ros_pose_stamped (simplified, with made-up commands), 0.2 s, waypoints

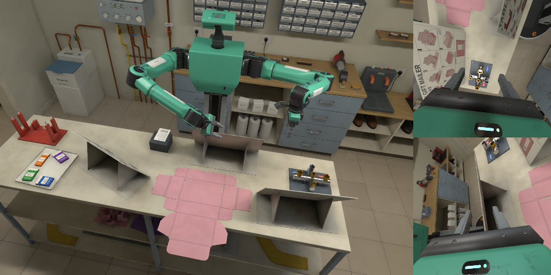R 524 92 293, -35 66 -66, 88 -2 -48, 50. L 537 443 380, 6 -1 -100, -100 3 -6, 80. Base. Camera 1627 155 1308, -71 -9 -70, -16 99 4
right_pose: {position: {x: 0.5239, y: 0.0924, z: 0.2931}, orientation: {x: -0.709, y: -0.573, z: -0.079, w: 0.403}}
right_gripper: {position: 0.0499}
left_pose: {position: {x: 0.5367, y: 0.4430, z: 0.3801}, orientation: {x: -0.698, y: 0.716, z: -0.025, w: 0.021}}
left_gripper: {position: 0.0800}
base: {forward: 0.0000, left: 0.0000, turn_left: 0.000}

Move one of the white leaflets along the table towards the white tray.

right_pose: {position: {x: 0.5102, y: 0.1176, z: 0.2692}, orientation: {x: -0.709, y: -0.573, z: -0.079, w: 0.403}}
left_pose: {position: {x: 0.5366, y: 0.4428, z: 0.3801}, orientation: {x: -0.698, y: 0.716, z: -0.025, w: 0.021}}
base: {forward: 0.0000, left: -0.0001, turn_left: 0.000}
